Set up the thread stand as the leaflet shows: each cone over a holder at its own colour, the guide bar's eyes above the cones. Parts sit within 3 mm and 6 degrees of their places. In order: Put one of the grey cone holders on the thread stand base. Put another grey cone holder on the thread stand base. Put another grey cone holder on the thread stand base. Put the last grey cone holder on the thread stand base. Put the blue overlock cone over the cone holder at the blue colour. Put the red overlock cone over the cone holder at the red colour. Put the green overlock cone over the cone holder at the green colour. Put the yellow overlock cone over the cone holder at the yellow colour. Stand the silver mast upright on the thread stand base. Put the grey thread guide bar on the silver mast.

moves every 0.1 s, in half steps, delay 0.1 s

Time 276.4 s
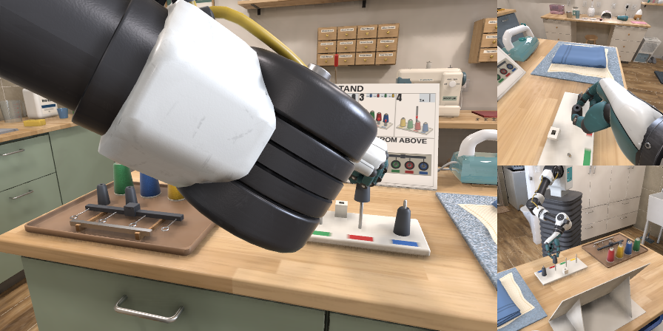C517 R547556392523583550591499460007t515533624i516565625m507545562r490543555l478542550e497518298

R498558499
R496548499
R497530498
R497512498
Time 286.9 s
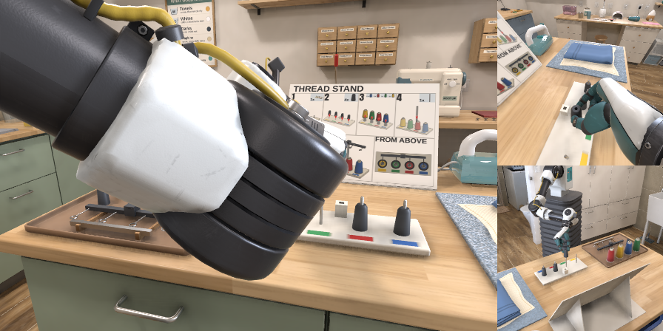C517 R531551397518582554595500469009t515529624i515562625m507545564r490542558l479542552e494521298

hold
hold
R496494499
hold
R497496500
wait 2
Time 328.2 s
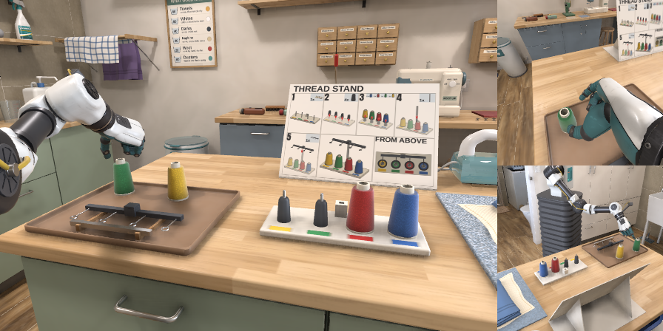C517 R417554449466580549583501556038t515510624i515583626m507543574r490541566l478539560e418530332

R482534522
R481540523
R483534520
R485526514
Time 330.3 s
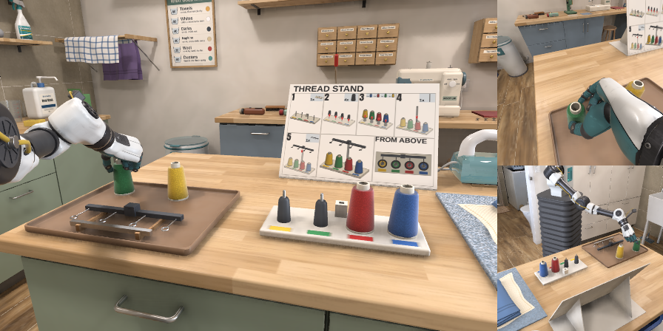C517 R413564456466579550583500556026t515518624i515574626m507543574r490541566l478539560e415523337

Rt499500500i500494500
Rt500503500i501496499
Rt500509499i501491498m500500498r500500498l501500498
Rt501515497i501487496m500500497r500500497
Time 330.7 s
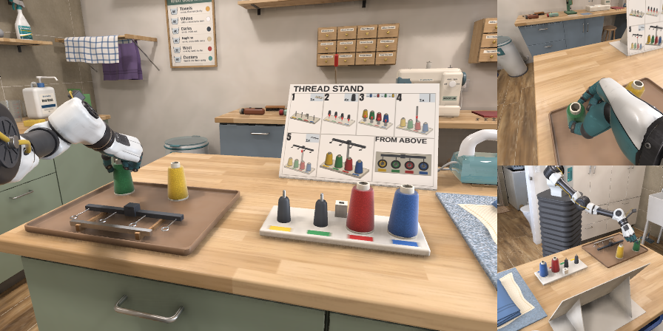C517 R413564456466579550583500556023t515518624i515570626m507543574r490541566l478539560e415523337

R498486496t501516497i501487497m500500497l501501497
R498468496t501516497i502485497m500500497r500500497
R500442497m500500497r500500497l501500498
R503418495500502500500i502485496m500500497l500500498
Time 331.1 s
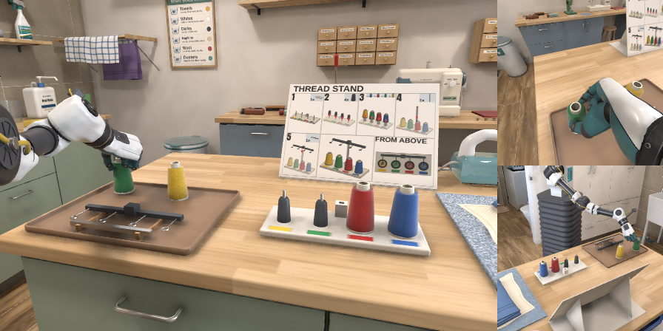C517 R413562456466579550583500556021t515520624i515569626m507543570r490541562l479540557e415524337

R516406487501506498500m500500497r500500497l500500498
R539404476501510498500
R563426463498516499500m500500497r500501497l500501498
R583450455500522500500
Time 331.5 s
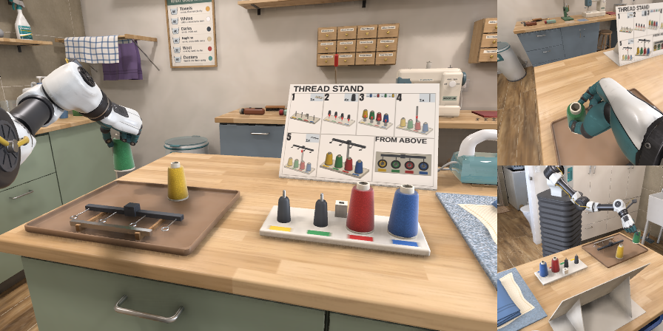C517 R417545454468579552585499553021t515520624i514569625m507543567r490541559l479540554e416525336

R593474448500526500500
R598488447500526500500m500501498r499501499l500501498
R598492447500526500500
R600494445498528499500
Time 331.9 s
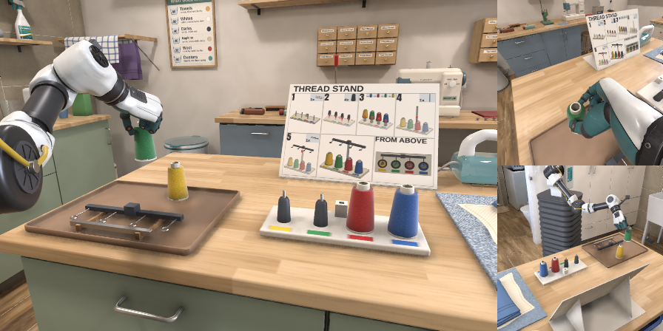C517 R435539444477579556592500539021t515520624i514569625m507544564r490542557l478541552e424531332

R598494444498528499500m500501499r500501499
R600494445500526500500
R598494447500526500500
R598494447500528500500
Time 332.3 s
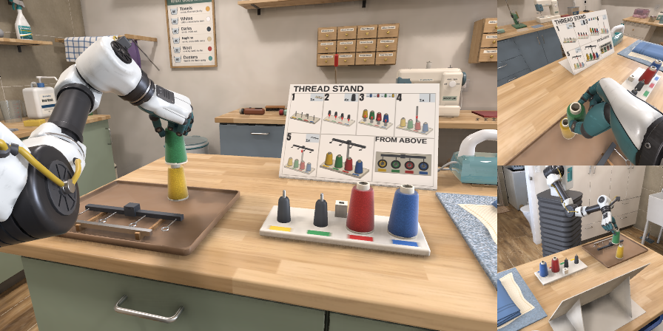C517 R456538434487579559598500521022t515520624i514569625m507545562r490543556l478542551e437536327

R597494446498528499500
R597492446498526499500
R598492447500526500500
R598492447500528500500
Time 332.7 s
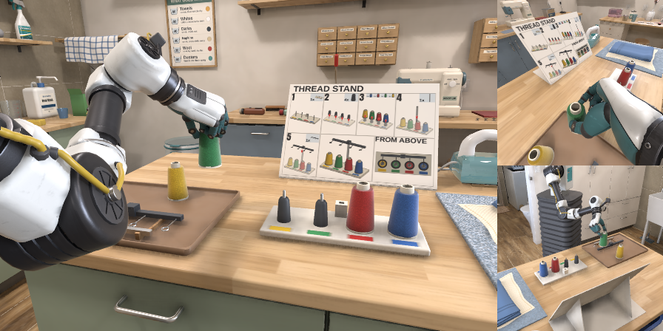C517 R477538423499580560600500502022t515520624i514569625m507545562r490543556l478542551e451537322

R597492446500526500500
R597492446500526497500
R597494446500526497500
R596494447500528500500
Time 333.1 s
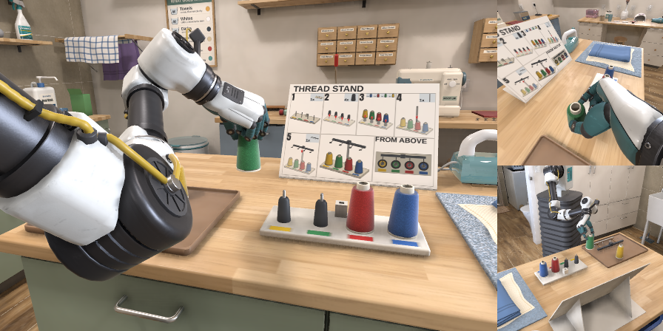C517 R498537413510579560599500483022t515520624i514569625m507545562r490543556l478542551e469534315

R597492449500528500500
R596492447500526500500
R587500453498524499500
R571510462498520499500
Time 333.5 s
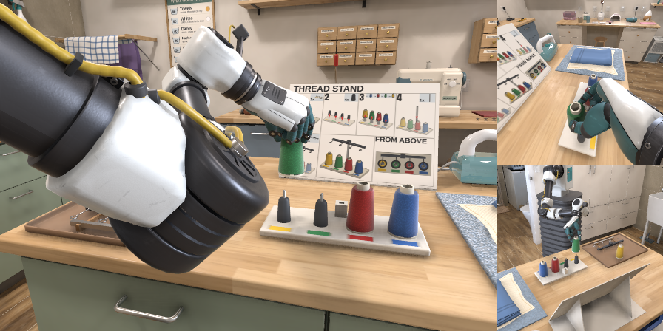C517 R519537402521579557594500465022t515520624i514569625m507545562r490543556l478542551e485526308

R546522473500514500500
R522524486500506500500
R505520493
hold
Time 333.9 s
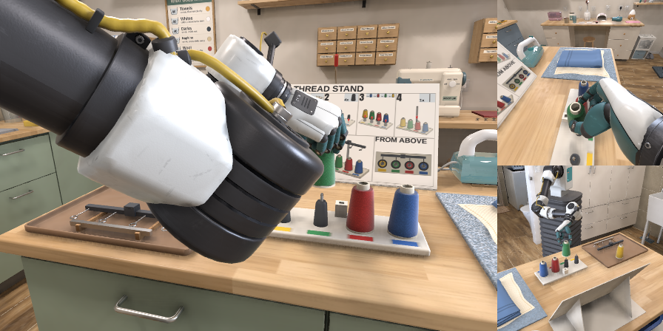C517 R530541397527579554590500456022t515520624i514569625m507545562r490543556l478542551e492522303

hold
hold
hold
R497496500
hold
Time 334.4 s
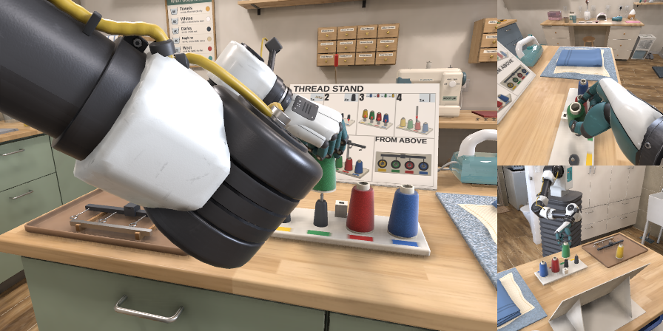C517 R530543397527580554590500456022t515520624i514569625m507545562r490543556l478542551e492522303

R497496500
hold
hold
R498502499
R498508499
